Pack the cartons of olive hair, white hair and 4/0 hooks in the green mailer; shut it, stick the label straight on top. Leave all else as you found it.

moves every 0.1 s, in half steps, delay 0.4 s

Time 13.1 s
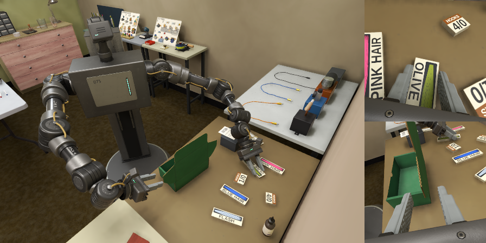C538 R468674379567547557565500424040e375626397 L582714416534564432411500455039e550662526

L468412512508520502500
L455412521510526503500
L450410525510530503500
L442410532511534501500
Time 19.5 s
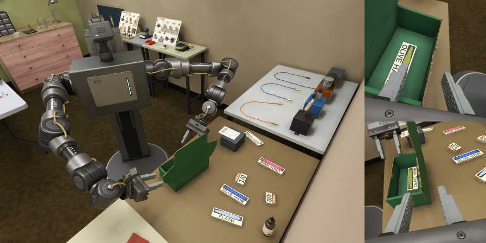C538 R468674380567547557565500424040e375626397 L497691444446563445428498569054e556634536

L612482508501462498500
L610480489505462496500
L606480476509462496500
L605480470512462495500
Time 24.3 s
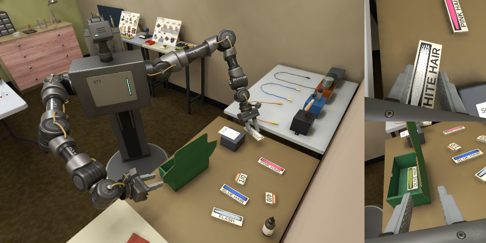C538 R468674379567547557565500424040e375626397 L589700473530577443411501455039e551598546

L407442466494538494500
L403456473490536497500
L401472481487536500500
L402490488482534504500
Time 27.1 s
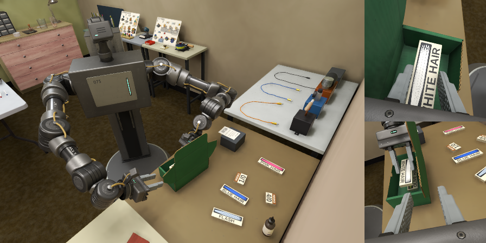C538 R468674379567547557565500424040e375626397 L488695418451576458435500576039e549656498

L500546500
L500542500
L499536502
L499530502
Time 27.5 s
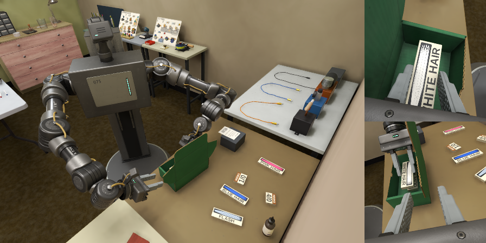C538 R468674379567547557565500424040e375626397 L488699418451576458435500576039e549658499

L500526500500500500521
L500516500
L500504500
hold
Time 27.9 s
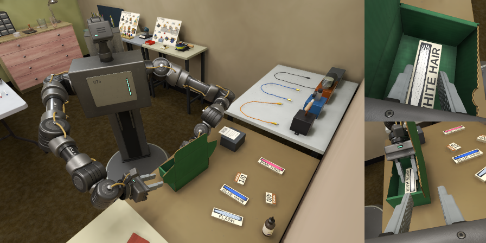C538 R468674379567547557565500424040e375626397 L488708418451576458435500576039e548662501

hold
hold
hold
hold
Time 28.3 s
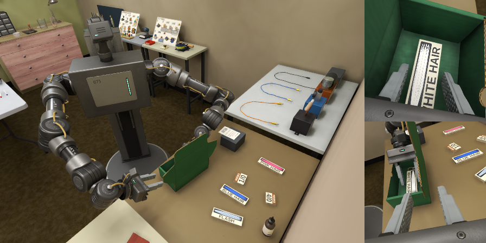C538 R468674379567547557565500424040e375626397 L488711418451577458435500576059e547663502

L500478500
L500454500500500500505
L500430500
L502420508501500498500
L512430532504498497500
L523450558505494498500
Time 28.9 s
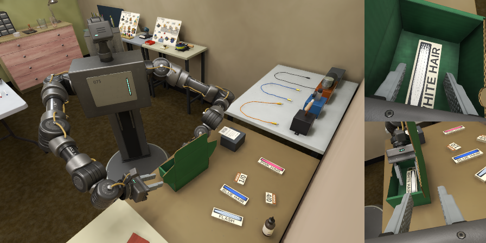C538 R468674379567547557565500424040e375626397 L488711418451577458435500576060e547663501

L536474581508490498500
L547490594510484499500
L562498591511478501500
L573498580510472503500
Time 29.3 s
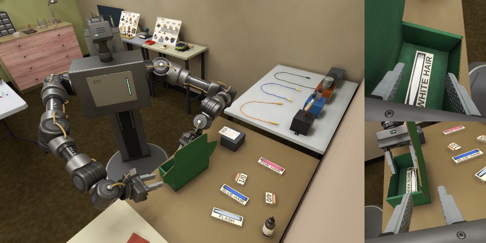C538 R468674379567547557565500424040e375626397 L489694420452577458434500575065e551655501

L581496564507466504500
L584494550506464506500
L584494534502464508500
L583494520501462507500
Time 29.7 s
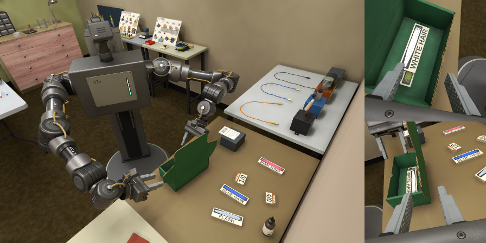C538 R468674379567547557565500424040e375626397 L499691438458580458426496567065e556642521

L583494511499462506500e484432537
L581494505498462508500e486454534
L580494500496462507500
L578494494496462507500
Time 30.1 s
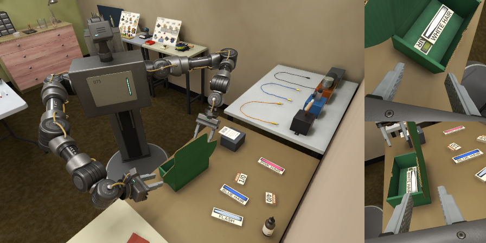C538 R468674379567547557565500424040e375626397 L514690449465581453413491549065e556619541

L576494486496462507500
L574494481494462506500
L570496476494462503500
L566498470495462502500
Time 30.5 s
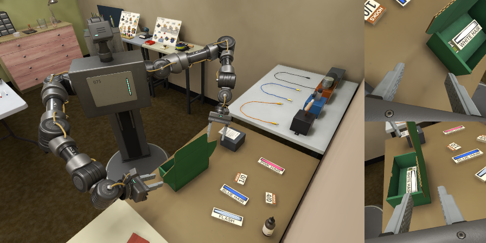C538 R468674379567547557565500424040e375626397 L534689451476578443403485520065e553607548

L559500462496462500500
L555500457494462499500
L550502450495460497500
L547502446496460495500
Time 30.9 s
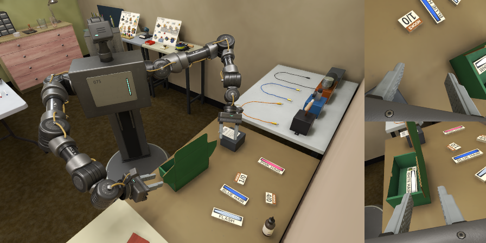C538 R468674379567547557565500424040e375626397 L549688447490575435402481494065e553607549

L543504441497462494500
L541504438497462494500
L536506433498462492500
L534506430498462492500
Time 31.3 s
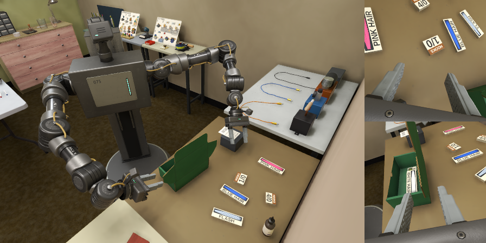C538 R468674379567547557565500424040e375626397 L561688438508573432408480467065e555615544

L530508428499462490500
L527508426501462489500
L522508421504462488500
L517508418504462488500
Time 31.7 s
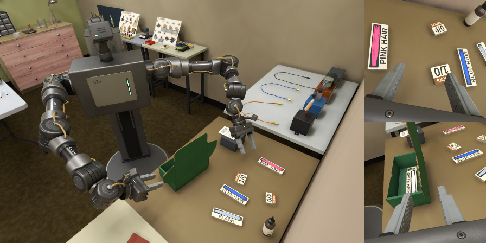C538 R468674379567547557565500424040e375626397 L570689426530570436419483443065e557632532

L514508416506462489500
L512508415506464489500
L509508416507464490500
L508510422509466491500
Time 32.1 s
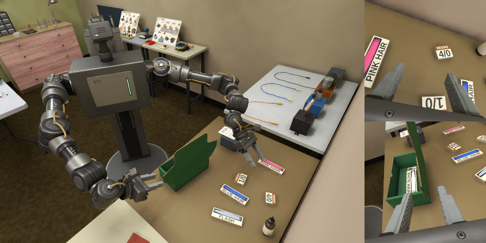C538 R468674379567547557565500424040e375626397 L576691410551568447437487423065e554649509

L503508436507472490500
L501504455506480494500
L501500478
L501500494501498498500
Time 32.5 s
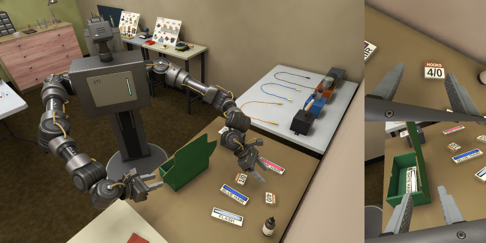C538 R468674379567547557565500424040e375626397 L579693393567566466459494409065e544654480

hold
L500500500
L501502498
L508514498
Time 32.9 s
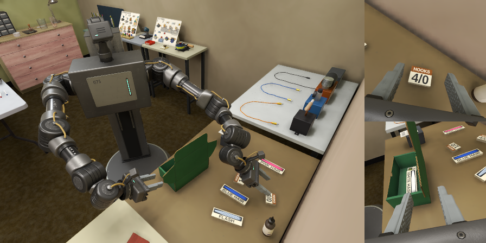C538 R468674379567547557565500424040e375626397 L580694382573565479473500404065e535651464

L515530497
L522550496
L526560494500500500496
L523560495
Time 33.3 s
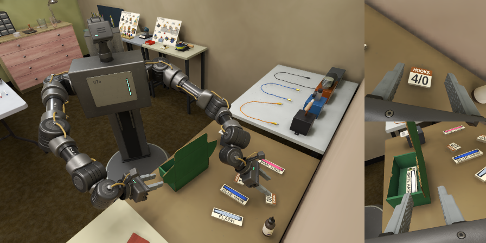C538 R468674379567547557565500424040e375626397 L580694382574564479473500404065e535651464

L515552497498500499496
L507542499498500499496
L503532499
L498518499500502500496
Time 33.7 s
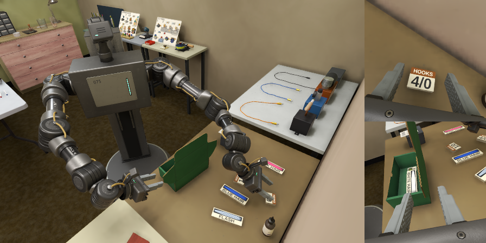C538 R468674379567547557565500424040e375626397 L585704382574564480473500404065e534652464

hold
L500500500500500500496
hold
L500500500500500500496
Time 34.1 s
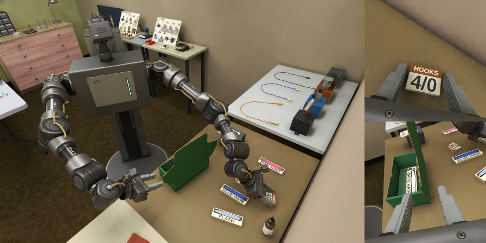C538 R468674379567547557565500424040e375626397 L587712381574564479473500404057e532655462

hold
L500500500500500500496
L500500500500500500505
L500496500
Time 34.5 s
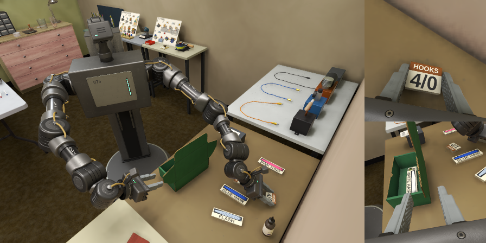C538 R468674379567547557565500424040e375626397 L587714381574564479473500404051e531655462

L500480500
L499460502
L498440508500506500500
L496434516500512500500
L494450536500522500500
L489472549500532500500
L486486556500536500500
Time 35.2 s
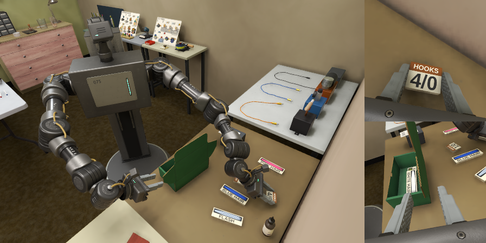C538 R468674379567547557565500424040e375626397 L587710381574564479473500404050e533654463

L482488558500536500500
L479490559501538498500
L478490561503540499500
L476490562502540501500
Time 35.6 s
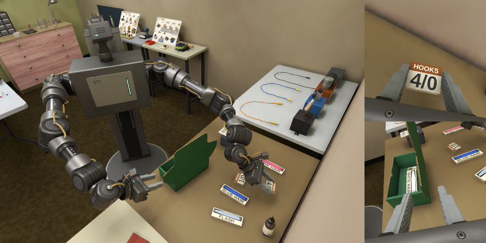C538 R468674379567547557565500424040e375626397 L585700387570564468458500409050e543651477

L471490562500538500500
L467490564500538500500
L465490565502538501500
L459490567501538503500
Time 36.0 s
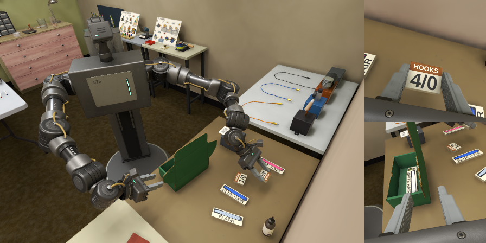C538 R468674379567547557565500424040e375626397 L581697400560563451435501424050e553647498

L455490567501540503500
L449490568500540500500
L445492572502538501500
L437492575502538501500
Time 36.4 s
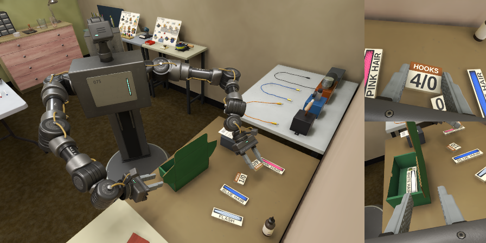C538 R468674379567547557565500424040e375626397 L575695413544563437417502444050e557639519

L429492577504538502500
L418494576504538502500
L414496571504538502500
L410496556504538502500
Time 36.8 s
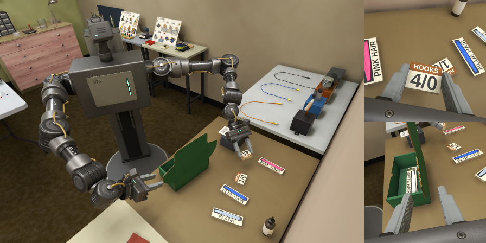C538 R468674379567547557565500424040e375626397 L566693425528564428406502465050e557627537

L410494540504538502500e489478524
L412494520502538501500
L414492503502538501500
L415492488502540501500
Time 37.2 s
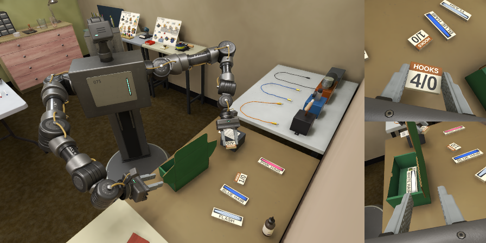C538 R468674379567547557565500424040e375626397 L548692443505566425400502495050e553614549

L419492477502538501500
L419490465502538501500
L420490454500538500500
L423488445499538502500
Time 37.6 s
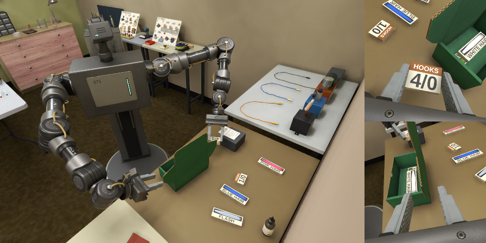C538 R468674379567547557565500424040e375626397 L529690448484568428403501522050e552611551

L427488438499536502500
L429488430499536502500
L431492426500534500500e500564382
L437512432500528500500e492556389
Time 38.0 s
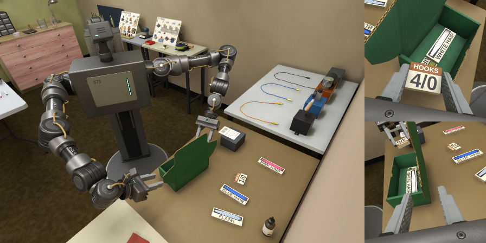C538 R468674379567547557565500424040e375626397 L512688441465568436413501548050e556621542

L448532445500520500500
L463544464
L477540479
L489526492498500499500
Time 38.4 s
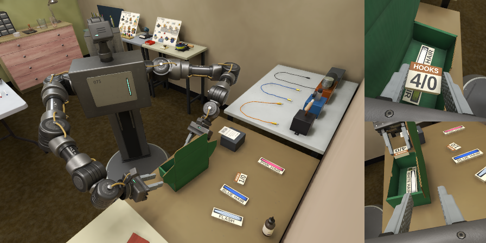C538 R468674379567547557565500424040e375626397 L499686429450567445426500568050e557637521

hold
hold
hold
L500516500
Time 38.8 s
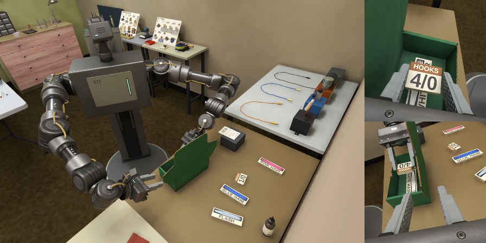C538 R468674379567547557565500424040e375626397 L489694418444567452435500576050e555646507

L500534500
L500544500
L502544501
L500538500
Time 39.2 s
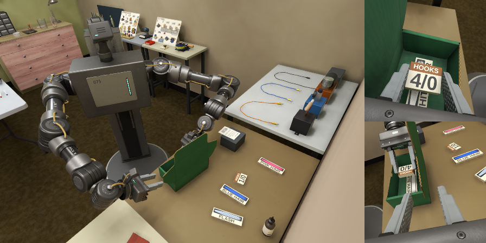C538 R468674379567547557565500424040e375626397 L488695418444567452435500576050e554647507

L500532500500500500520
L500518500
L500506500
hold
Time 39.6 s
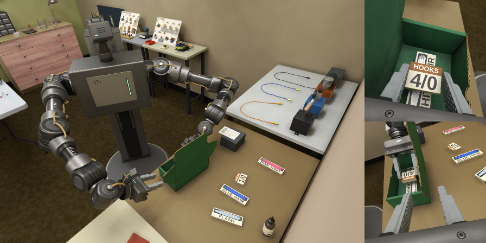C538 R468674379567547557565500424040e375626397 L488703418444567452435500576050e553650507

hold
hold
hold
hold
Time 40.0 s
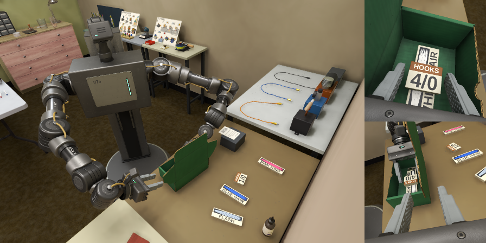C538 R468674379567547557565500424040e375626397 L488708418444567452435500576069e553652507

R483500493500502500500 L500480500
R466500484500506500500 L499458502500500500470
R443498471500512500500 L500434504
R426498464500514500500 L500424513499500502500
R414498458500516500500 L508440541496500503500
R410498456500516500500 L512466570495502502500
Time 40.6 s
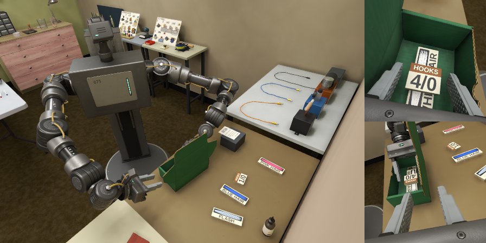C538 R466674378568547556564500423040e374626396 L489705418444567452435500576070e553652507

R407498457500516500500 L518486592492502502500
R407500457500516500500 L522496598491502504500
R407500457500516500500 L526500598491502504500
R408500455500516500500 L532498597491502504500
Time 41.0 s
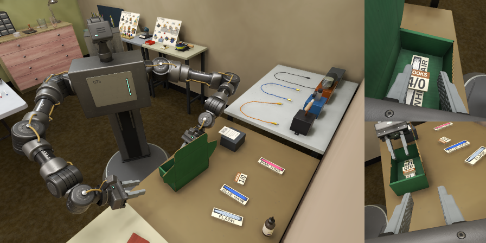C538 R450674370573547549555500417040e356623391 L489692423443566451435501576040e555645512

R408500455500518500500 L540496594490502506500
R407500454500518500500 L553492588491502509500
R407500454500516500500 L570486568492502511500
R407500454500516500500 L583480540493502512500e484454534
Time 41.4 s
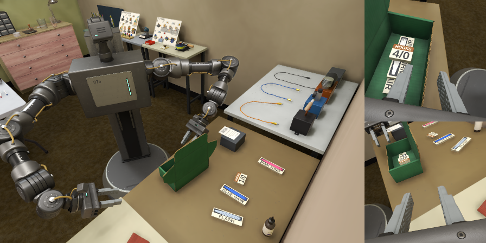C538 R433674362578547541546500411040e337621389 L494691441442562448436504576040e557631534

R409502453500516500500 L589478500496502512500
R408500455500516500500 L589476466500502513500
R412502457502516501500 L581476444502502513500
R420500459502516501500 L576474432503500511500
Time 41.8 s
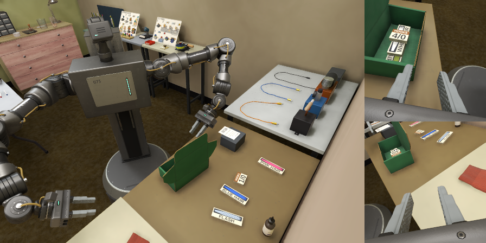C538 R411674352583547529533500406040e321621391 L507689460437554444436505577040e553611549

R436500467500512500500 L574474426504500509500
R455500478500508500500 L570472429503500506500
R478502490500504500500 L558464438500498504500
L544462453498496499500
